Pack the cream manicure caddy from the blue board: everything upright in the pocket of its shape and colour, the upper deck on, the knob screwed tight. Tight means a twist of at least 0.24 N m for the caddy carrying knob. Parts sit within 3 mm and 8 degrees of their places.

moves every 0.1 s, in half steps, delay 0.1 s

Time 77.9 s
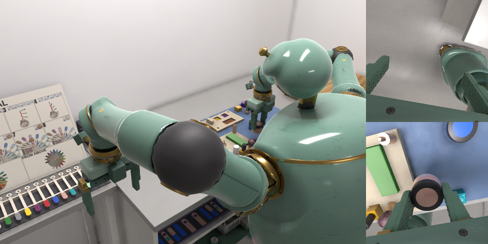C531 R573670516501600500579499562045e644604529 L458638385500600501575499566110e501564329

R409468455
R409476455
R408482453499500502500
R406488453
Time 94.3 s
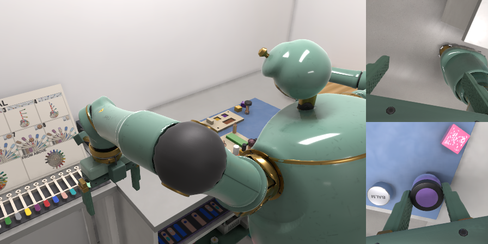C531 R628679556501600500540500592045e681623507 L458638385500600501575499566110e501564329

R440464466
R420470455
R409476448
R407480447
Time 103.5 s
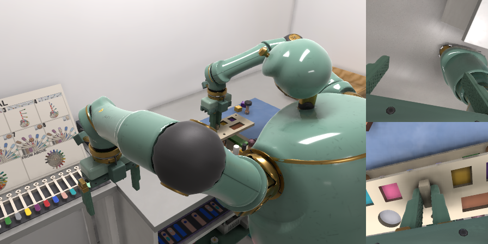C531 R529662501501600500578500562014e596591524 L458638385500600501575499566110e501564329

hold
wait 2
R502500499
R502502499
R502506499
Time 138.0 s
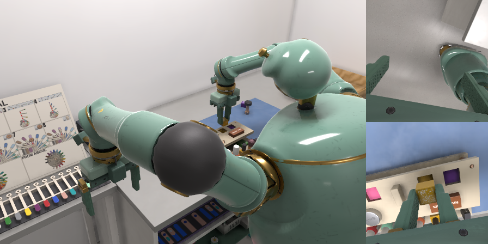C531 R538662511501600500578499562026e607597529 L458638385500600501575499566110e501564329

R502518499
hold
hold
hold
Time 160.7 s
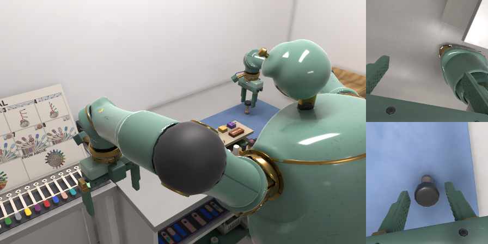C531 R574677575500600501443499582054e634624533 L458638385500600501575499566110e501564329

hold
R500498500500500500460
R502498499500500500460
R501498498500500500460
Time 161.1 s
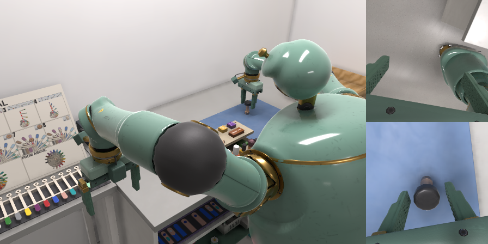C531 R574678575500600501443499582052e634625533 L458638385500600501575499566110e501564329

R499500498500500500490
R500496500500500500490
R499482496500498500490
R497466489502496499500
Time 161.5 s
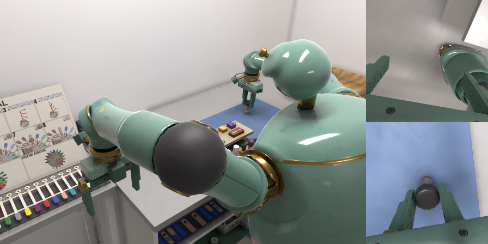C531 R574677575500600500443499582034e634625533 L458638385500600501575499566110e501564329

R485454465500486500500
R473448439500476500500
R463450419500468500500e502472499
R461454412499464498500
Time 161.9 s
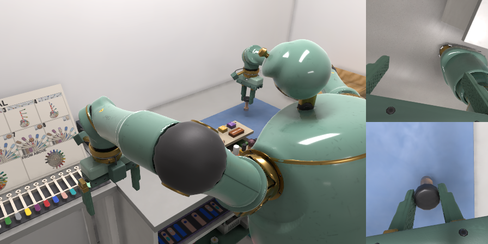C531 R570668566499600502434498575034e635621533 L458638385500600501575499566110e501564329

R459458408498462499500
R457462406498462501500
R457466406498462501500
R459468406498462499500
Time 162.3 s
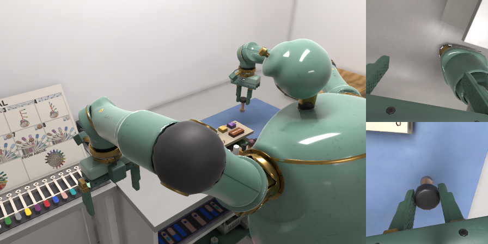C531 R563660550499600502418498557034e633616533 L458638385500600501575499566110e501564329

R459470406498462499500
R459472406498462501500
R459474406498464501500
R459476406498464501500
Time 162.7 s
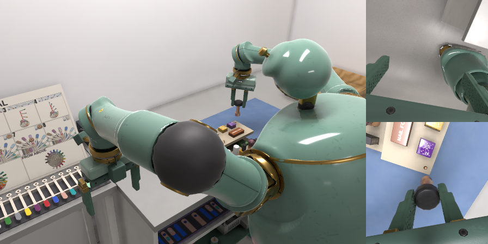C531 R553653528499600501404499530034e626612533 L458638385500600501575499566110e501564329

R457478406500462500500
R459480408500462500500
R459484408500462500500
R460488410498464501500
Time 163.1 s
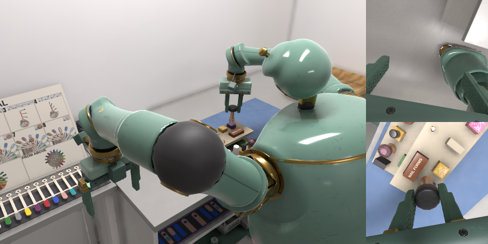C531 R545649509499600501400499503034e614608533 L458638385500600501575499566110e501564329

R462496415498466501500
R467506426500470500500
R479522452500480500500
R491532478498490501500
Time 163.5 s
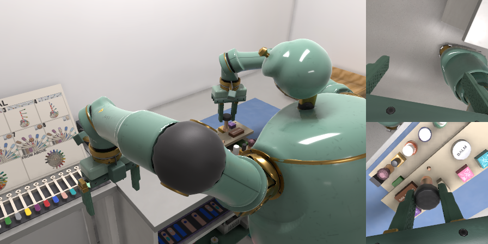C531 R538649493499600501402500481034e600606529 L458638385500600501575499566110e501564329

R498534492
R501528498
R502516499
hold
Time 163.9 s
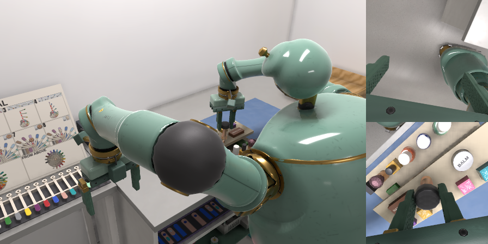C531 R537655490499600500403499477034e597611529 L458638385500600501575499566110e501564329

hold
hold
R499500502
R500504506
R501506504
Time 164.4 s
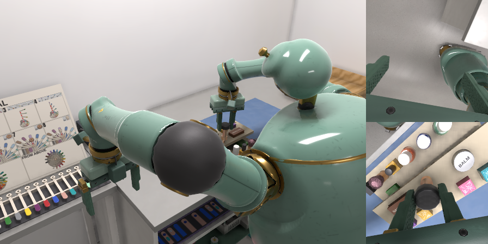C531 R537656490499600500403499477034e597612529 L458638385500600501575499566110e501564329

R501506502
R500508500
R499510498
R501508498
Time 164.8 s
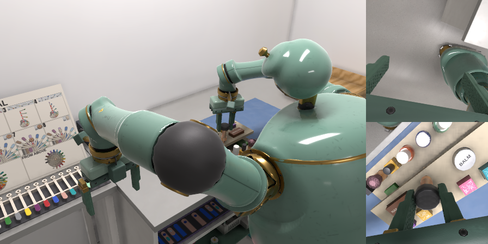C531 R537658491499600500403499477034e597613530 L458638385500600501575499566110e501564329

R502506499
R502506499500500500500
hold
hold
R502506499500528500500
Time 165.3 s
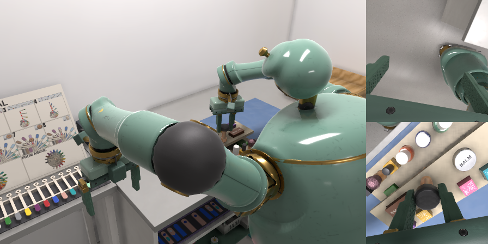C531 R537658491499600500403499477034e598614530 L458638385500600501575499566110e501564329

R502506499500558500500e502488499
R500506500500584500500
R500506500498602501500
R500506500498612501500
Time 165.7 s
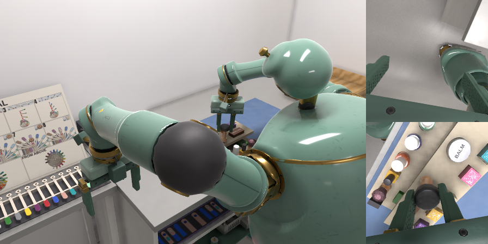C531 R537659491499600501401499513034e598611530 L458638385500600501575499566110e501564329

R501500502500614500500
R501500502500614500500
R501500502500614500500
R501500502500612500500e503460491
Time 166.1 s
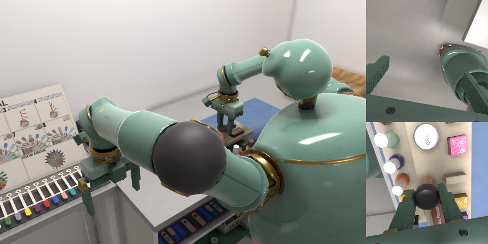C531 R537659491499600500441499581034e599601528 L458638385500600501575499566110e501564329

R501500504498612501500
R501500504498614501500
R499498502498614501500
R499498502498614501500
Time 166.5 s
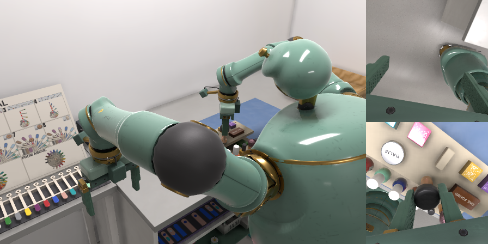C531 R537659491499600501508500600034e600593526 L458638385500600501575499566110e501564329

R499498502499614502500
R499498504501614502500
R499498504501608502500
R499498504501590502500
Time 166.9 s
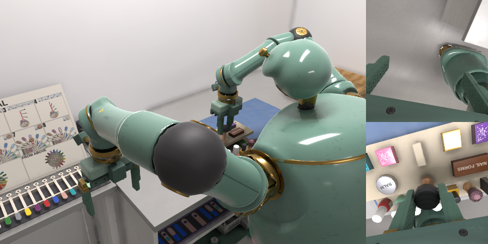C531 R537660491500600500579500562034e599583521 L458638385500600501575499566110e501564329

R499498504501566502500
R499498504501538502500
hold
hold
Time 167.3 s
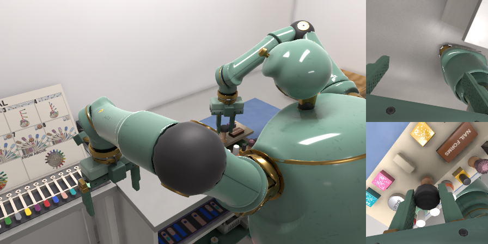C531 R537660491500600500600500508034e599578518 L458638385500600501575499566110e501564329

R499498504501500502513
hold
hold
hold
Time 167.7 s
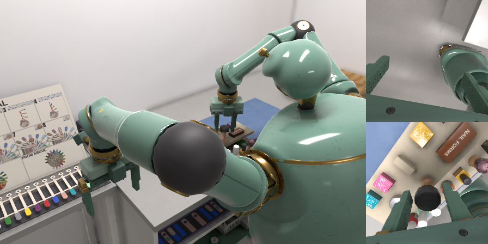C531 R537660491500600500600500505047e599577518 L458638385500600501575499566110e501564329

R499498498501496502500
R499498498500474500500
R502500499500448500500
R502500499502422499500
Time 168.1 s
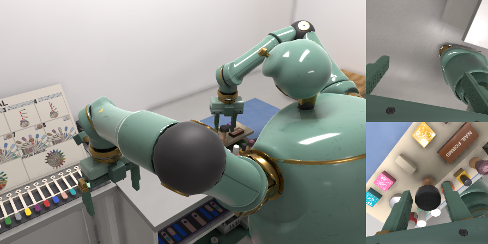C531 R536659491499600500600501509047e599578518 L458638385500600501575499566110e501564329

R502500499502402499500
R500500500501394498500
R500500500501394498500
R500500500500394500500
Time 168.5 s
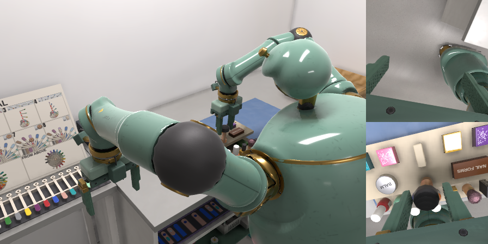C531 R537659491499600501570500571047e600586523 L458638385500600501575499566110e501564329

R502500499500394500500
R502500499502394499500
R501500498502394499500
R501500498501394498500e496548514
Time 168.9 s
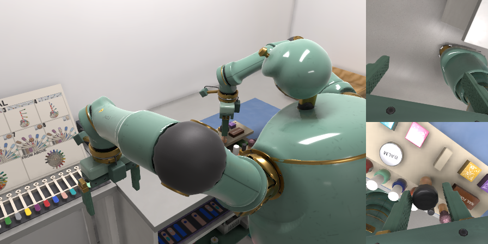C531 R537659491499600500501500600047e600595526 L458638385500600501575499566110e501564329

R500500500501394498500
R500502500502394499500
R500500500500394500500
R501500498500394500500
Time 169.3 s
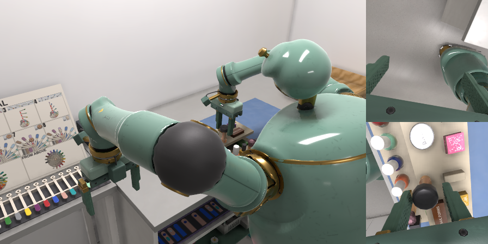C531 R536659491499600501430499572047e599604529 L458638385500600501575499566110e501564329

R501500498502394499500
R502500499502394499500
R500500500501394498500
R500500500501394498500e489544499
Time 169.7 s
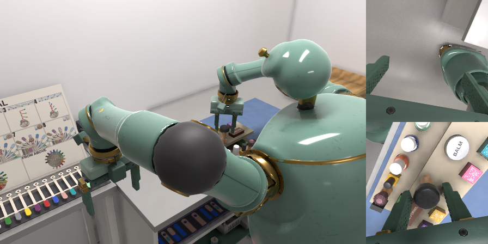C531 R537659491499600500400499502047e598612530 L458638385500600501575499566110e501564329

R499500498502394499500
R502500499500394500500
R502500499500398500500
R500500500500416500500
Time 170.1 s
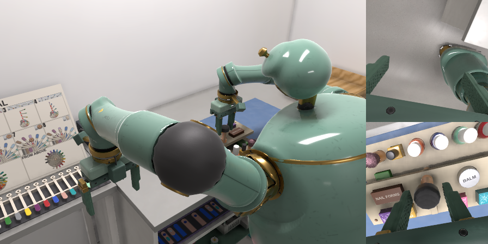C531 R536659491499600501421500439047e596621529 L458638385500600501575499566110e501564329

R499500498502438499500
R501500498502466499500
hold
hold
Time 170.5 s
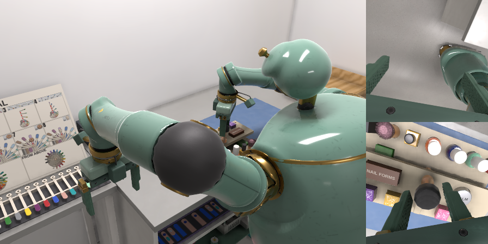C531 R536660491499600501465500406047e595625529 L458638385500600501575499566110e501564329

R500498500500502500460
R500498500500500500460
R500500500500500500460
R501500502500500500490
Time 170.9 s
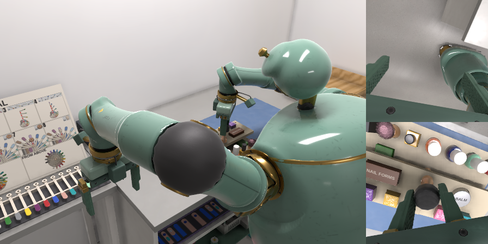C531 R536659491499600501467500406035e595625529 L458638385500600501575499566110e501564329

R501500502500506500490
R501500502500528500490
R501500502500554500500
R501500502500580500500
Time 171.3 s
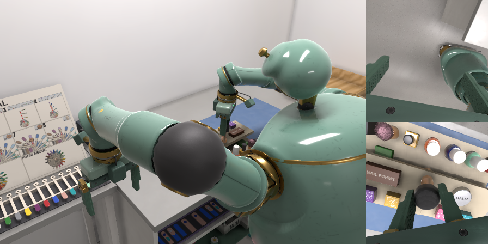C531 R537659491499600501460500408034e595624529 L458638385500600501575499566110e501564329

R501500502499600502500
R501500502499610502500e509460502
R501500502498612501500
R501500502501610502500
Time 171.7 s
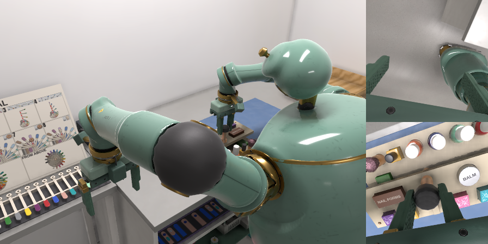C531 R537660491499600501417500444034e597616530 L458638385500600501575499566110e501564329

R501500502501610502500e506464498
R501500502501610502500
R501498502499612502500
R501498502499612502500
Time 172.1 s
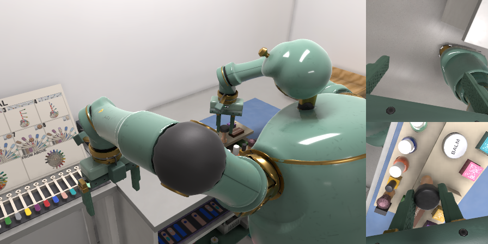C531 R537660491500600501402499520034e598608529 L458638385500600501575499566110e501564329

R499498502501610502500
R499498502501610502500
R499498502501612502500
R499498502500612500500
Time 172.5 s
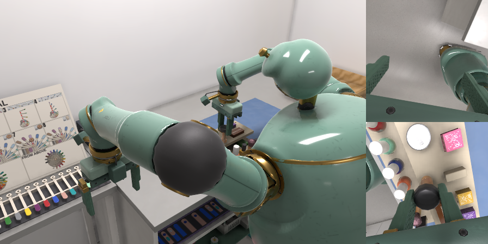C531 R537660491499600500446500584034e599599528 L458638385500600501575499566110e501564329

R499498502500610500500
R499498502500610500500
R499498502501610502500
R499498504501612502500
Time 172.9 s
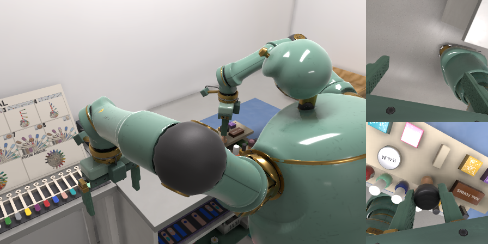C531 R537660491499600500522500598034e599590525 L458638385500600501575499566110e501564329

R499498504501612502500
R499498504501610502500
R499498504499610502500
R499498504499612502500
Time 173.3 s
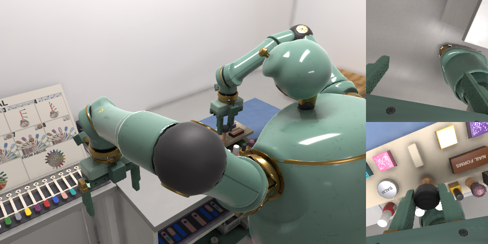C531 R537660491500600500590500544034e599581520 L458638385500600501575499566110e501564329

R499498504501608502500
R499498504501588502500
R499498504501564504500e499478482
R499498504503536503500
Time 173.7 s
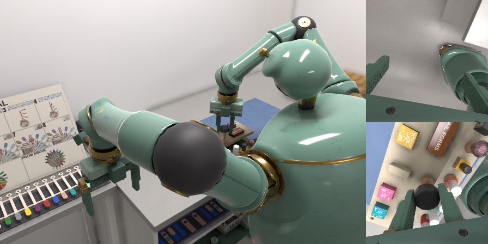C531 R537660491500600500598500478034e598573514 L458638385500600501575499566110e501564329

hold
R499498504502504501500
hold
hold
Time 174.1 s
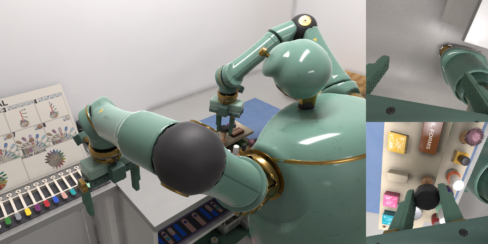C531 R537660491500600500590500457034e597571512 L458638385500600501575499566110e501564329

R499498504501500502513
hold
hold
R500498500502500501500
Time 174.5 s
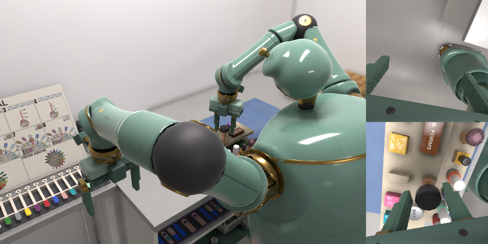C531 R537660491500600500590500457047e598571512 L458638385500600501575499566110e501564329

R500498500502496501500
R502500499500474500500
R502500499500448500500
R500500500502422499500
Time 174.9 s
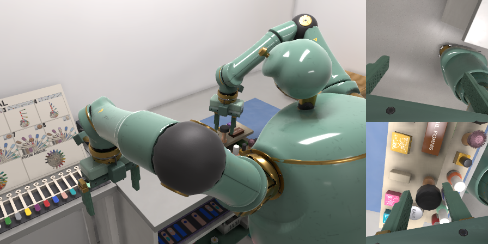C531 R537660491499600500593501464047e598572513 L458638385500600501575499566110e501564329

R501500498501404498500
R502500499501394498500
R502500499500394500500
R500500500500394500500
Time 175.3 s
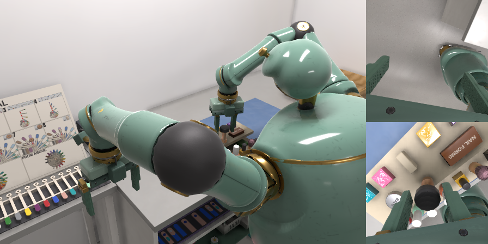C531 R537660491499600501596500528047e599579519 L458638385500600501575499566110e501564329

R500500500501394498500
R500500500502394499500
R501500498502394499500
R502500499502394499500
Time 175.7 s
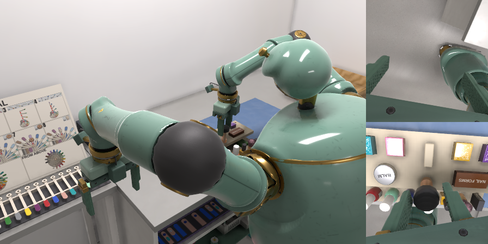C531 R536660491499600500557500582047e600589524 L458638385500600501575499566110e501564329

R502500499501394498500
R500500500501394498500
R499500498499394498500
R501500498500394500500
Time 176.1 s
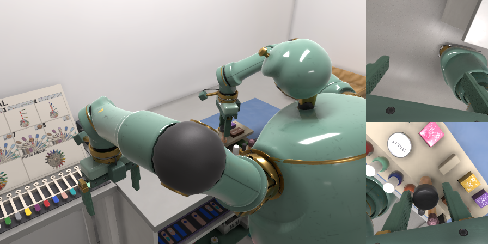C531 R537660491499600501473499596047e599597527 L458638385500600501575499566110e501564329

R502500499502394499500
R502500499502394499500
R499500498502394499500e494546506
R500500500500394500500
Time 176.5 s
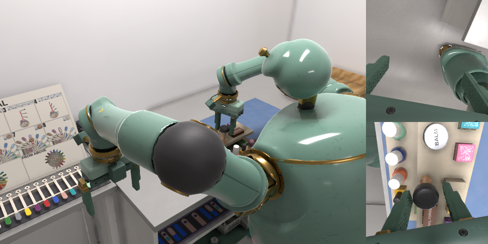C531 R537660491499600500413499550047e599605529 L458638385500600501575499566110e501564329

R502500499501394498500
R502500499502394499500
R499500498502394499500
R500500500500394500500e491544498
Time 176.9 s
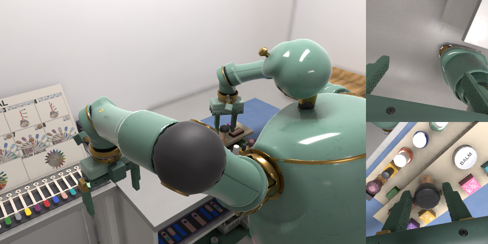C531 R537660491499600501403499475047e598614530 L458638385500600501575499566110e501564329

R502500499499398498500
R502500499502416499500
R499500498502440499500
R499500498500468500500
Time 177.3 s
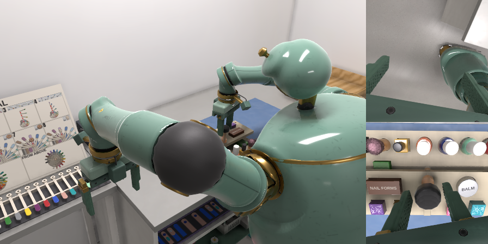C531 R537660491499600500443500418047e596622529 L458638385500600501575499566110e501564329

R502500499500488500500
hold
R500498500500500500460
R500498500500502500460
